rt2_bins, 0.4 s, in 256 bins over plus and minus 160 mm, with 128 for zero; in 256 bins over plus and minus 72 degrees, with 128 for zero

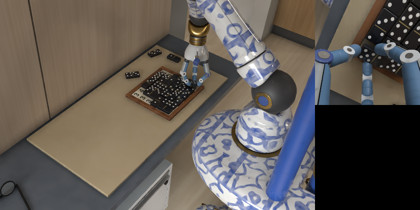R 404 -213 46, -15 17 -97, 99 3 -14, 27, tips 0 -20 146, 19 11 147, -19 11 147. Base. Camera -147 835 995, 41 -61 -68, -80 -60 5

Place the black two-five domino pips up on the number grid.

0 128 129 128 128 128 128 234 128 128 128 128 128 128 128 128 128 128 128 128
